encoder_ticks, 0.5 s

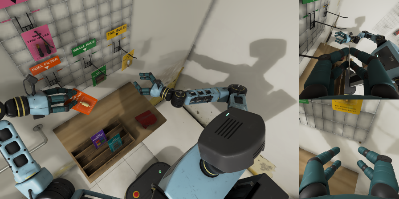R joints 29 64 -52 133 -17 -43 158, 534 -151 1000, 94 31 -14, 33 -92 19, 39, tips 19 -28 131, 19 28 131, -19 28 131, -19 -28 131. L joints 81 41 -40 60 133 -104 62, 516 192 1216, -18 -92 -35, -87 -2 50, 0, tips 19 6 130, 19 -6 130, -19 -6 130, -19 6 130. Torso joints 666. Base. Camera 148 285 1818, 29 -42 -86, -66 -73 14
2372,2775,1454,3567,1853,1555,3844,39,19,-28,131,19,28,131,-19,28,131,-19,-28,131,2974,2516,1587,2736,3562,860,2753,0,19,6,130,19,-6,130,-19,-6,130,-19,6,130,666,0,0,2048

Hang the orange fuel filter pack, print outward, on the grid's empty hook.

2373,2771,1453,3565,1852,1555,3842,39,19,-28,131,19,28,131,-19,28,131,-19,-28,131,2974,2517,1588,2734,3562,858,2752,0,19,-7,124,19,15,117,-19,16,117,-19,-14,118,666,0,0,2048
